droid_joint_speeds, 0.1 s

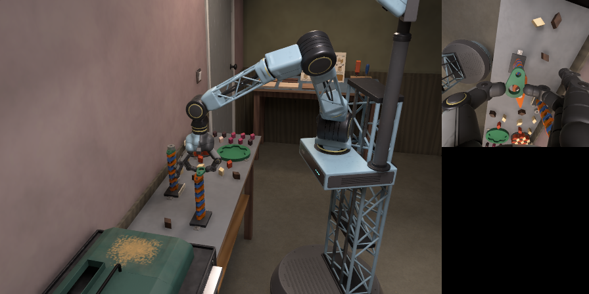R joints -58 39 -61 107 39 58 -11, 668 133 269, 1 -2 -100, 99 -15 2, 31, tips 0 -30 157, 30 95 176, 0 24 159, -30 108 170. Torso joints 556. Base. Camera 708 1483 1017, -8 -90 -43, -99 10 -2

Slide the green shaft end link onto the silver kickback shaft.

[0.21, -0.06, 0.04, -0.07, 0.02, 0.14, -0.07, 0.89, 0.000, 0.000, 0.000, 0.000, 0.000, 0.000, 0.000, 0.000, 0.000, 0.000, 0.000, 0.000, 0.001, 0.000, 0.000, 0.00]
